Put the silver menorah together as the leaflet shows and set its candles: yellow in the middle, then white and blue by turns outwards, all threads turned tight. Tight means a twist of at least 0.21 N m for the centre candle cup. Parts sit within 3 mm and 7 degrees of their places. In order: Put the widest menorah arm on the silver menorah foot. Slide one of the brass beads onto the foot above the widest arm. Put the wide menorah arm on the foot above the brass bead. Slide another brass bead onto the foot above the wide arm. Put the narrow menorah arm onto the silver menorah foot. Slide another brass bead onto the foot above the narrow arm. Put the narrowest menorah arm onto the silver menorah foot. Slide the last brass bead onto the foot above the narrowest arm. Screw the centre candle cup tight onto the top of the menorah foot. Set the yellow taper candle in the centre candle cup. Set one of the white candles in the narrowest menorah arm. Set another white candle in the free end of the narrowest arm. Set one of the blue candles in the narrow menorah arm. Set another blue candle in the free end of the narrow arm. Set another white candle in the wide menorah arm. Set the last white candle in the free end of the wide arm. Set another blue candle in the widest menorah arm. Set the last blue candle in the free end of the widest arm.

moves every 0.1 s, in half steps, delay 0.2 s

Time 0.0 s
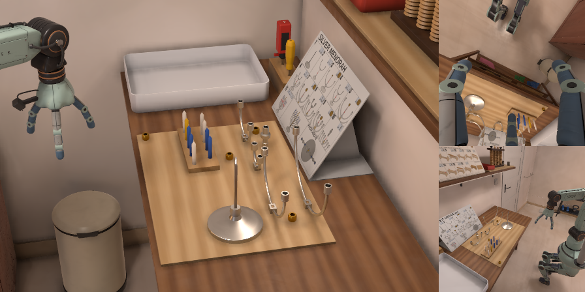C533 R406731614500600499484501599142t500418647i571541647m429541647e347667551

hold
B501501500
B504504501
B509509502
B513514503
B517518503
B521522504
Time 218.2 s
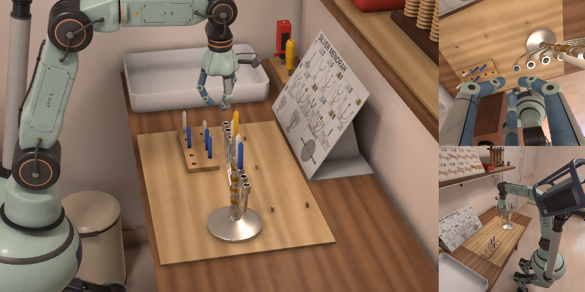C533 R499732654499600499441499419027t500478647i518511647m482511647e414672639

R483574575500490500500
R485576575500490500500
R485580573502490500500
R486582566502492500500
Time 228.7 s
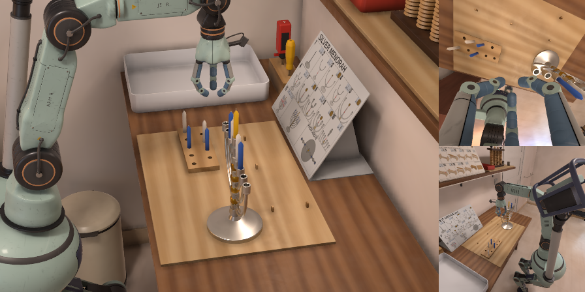C533 R494728665499600498498498400027t500478646i518510646m482510646e412671640

R469554586502514502500
R469554586502514502500
R467556585502512500500
R467556585502512500500
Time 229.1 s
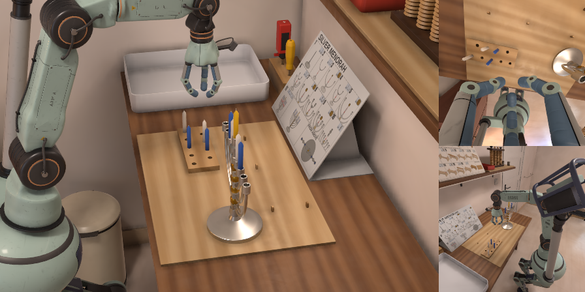C533 R487739684499600498487498401027t500478646i518510646m482510646e412671643

R469558584502514500500
R470560582502514500500
R470560580502514500500
R470564578502514500500
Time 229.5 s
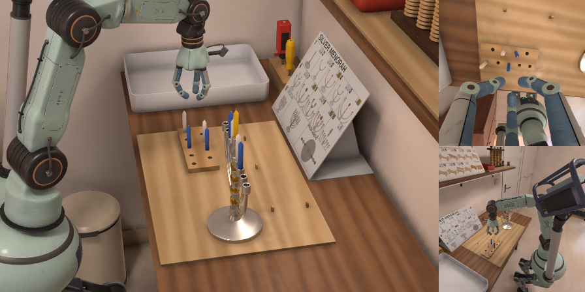C533 R480752702500600499477498403027t500478646i518510646m482510646e415673648

R472566571502512500500
R480564551500510502500
R490560529502506502500
R497558513502504500500
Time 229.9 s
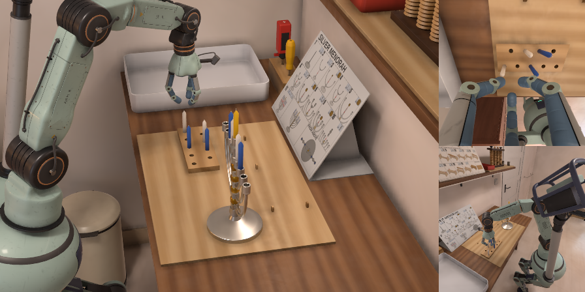C533 R474766719500600499467499405027t500478646i518510646m482510646e420677657

R498556502
R500550500
R500540500
R500522500
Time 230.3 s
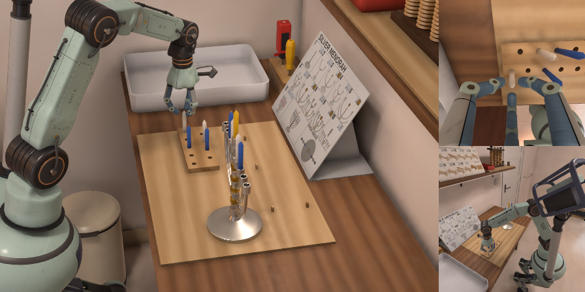C533 R473779723500600499464499407027t500478646i518510646m482510646e423680662

hold
hold
hold
hold
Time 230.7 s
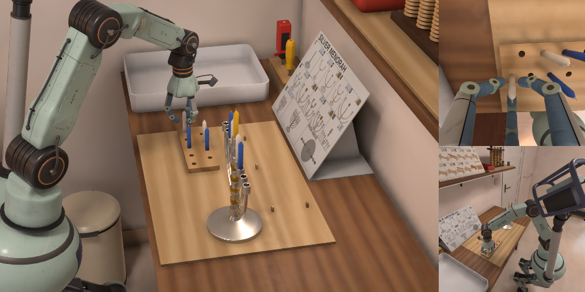C533 R473784723500600499464499407027t500478646i518510646m482510646e424681664

Rt500504500i496498500m504498500
hold
Rt500504500
Rt500504500i496498500m504498500
Rt500504500i496498500m504498500
Rt500504500i496498500m504498500
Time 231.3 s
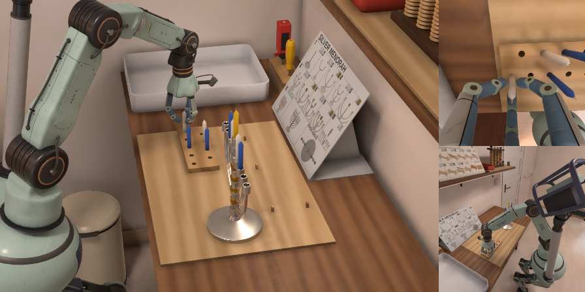C533 R473784723500600499464499407019t500482646i515509646m485509646e424681664

Rt500504500i496498500m504498500
Rt500504500i496498500m504497500
Rt500501500i498499499m502498499
Rt500505497i493496495m507496495
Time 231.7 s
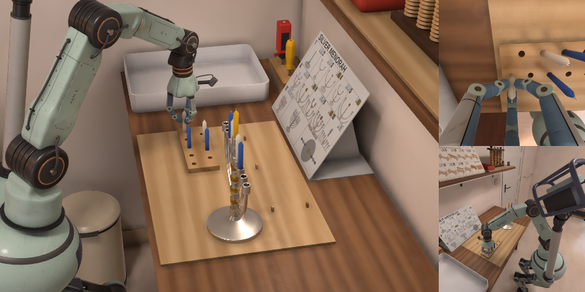C533 R473784723500600499464499407010t500487647i511507647m489507647e424681664

Rt500509495i488493492m512493492
Rt500510494i487492492m513493492
Ri488493493
Rt500509495m512493493
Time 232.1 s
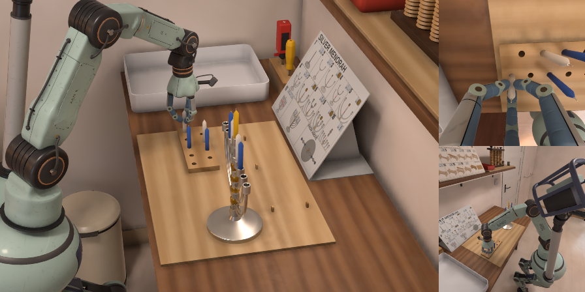C533 R473784723500600499464499407007t500488646i510506646m490506646e424681664

hold
Rm511492493
hold
R500490500
R500470500
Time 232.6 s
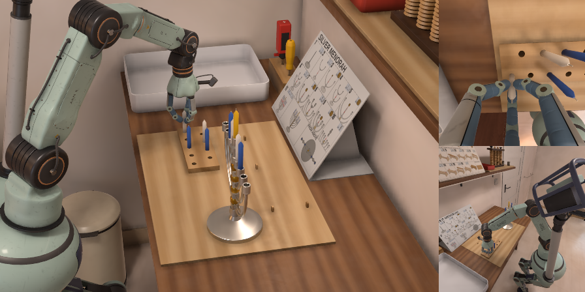C533 R473784723500600499464499407007t500488646i510505646m491506646e424681664

R498452492
R497444478500502500500
R495440456500506500500
R494438434500508500500
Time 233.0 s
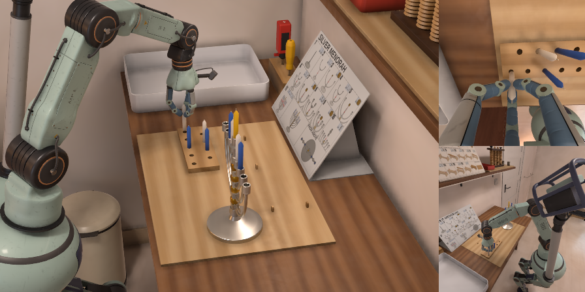C533 R473777722500600499464499407007t500488646i510505646m491506646e422680662

R495436419500508500500
R496438413498508502500
R497442411498508502500
R499442408498510500500
